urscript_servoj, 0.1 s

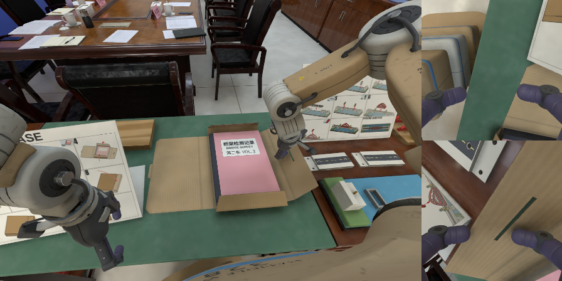R joints 105 38 -137 113 -78 -21 61, 355 -463 56, 12 -52 -85, -20 82 -53, 41, tips 0 -30 131, 0 28 130. L joints 114 10 -100 129 -70 13 29, 259 105 159, -1 -2 -100, 100 -1 -1, 52, tips 0 34 133, 0 -34 133. Torso joints 497. Base. Head -23 49. Camera 94 -31 564, 61 -26 -75, -39 -92 0
servoj([1.8352, 0.6684, -2.3991, 1.9679, -1.3610, -0.3709, 1.0700]) # right
rq_move(172) # right
set_thumb([0.000, -0.030, 0.131]) # right
set_index([0.000, 0.028, 0.130]) # right
servoj([1.9890, 0.1782, -1.7434, 2.2475, -1.2269, 0.2332, 0.5008]) # left
rq_move(150) # left
set_thumb([0.000, 0.034, 0.133]) # left
set_index([0.000, -0.034, 0.133]) # left
set_torso([0.497])
set_base([0.000, 0.000, 0.0000])
set_head([-0.4012, 0.8483])

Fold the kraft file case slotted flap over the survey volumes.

servoj([1.8148, 0.6713, -2.4048, 1.9535, -1.3429, -0.3910, 1.0516]) # right
rq_move(202) # right
set_thumb([0.000, -0.026, 0.129]) # right
servoj([1.9887, 0.1785, -1.7433, 2.2483, -1.2265, 0.2328, 0.5013]) # left
set_thumb([0.000, 0.035, 0.133]) # left
set_base([0.000, 0.000, 0.0002])
